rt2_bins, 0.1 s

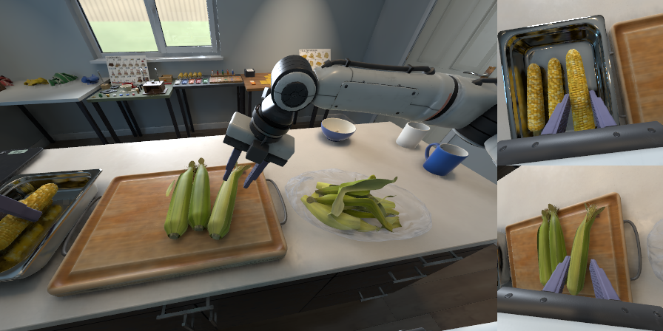R 461 -53 139, 23 32 -92, -31 -87 -38, 44. L 495 473 85, 23 -2 -97, -9 -100 0, 42. Base. Head -12 41. Camera 153 -17 453, 74 -16 -66, -21 -98 0

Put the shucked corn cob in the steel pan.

0 128 128 128 128 128 128 167 128 128 117 128 128 128 191 128 128 128 128 128
